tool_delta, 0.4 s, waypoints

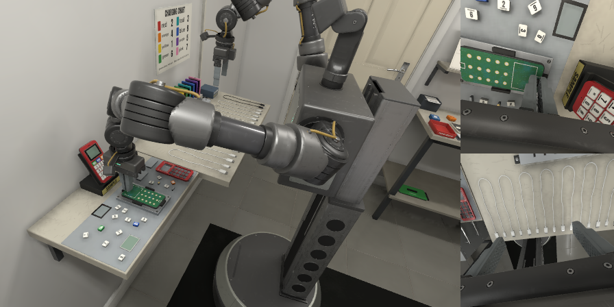R 11 368 992, 0 100 0, 23 0 97, 110. L -244 611 601, 0 100 0, -94 0 33, 5. Base. Camera 645, 8 59 80, 99 -14 0

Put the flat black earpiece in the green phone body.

R500500500 L500500502500500500510 B500500500
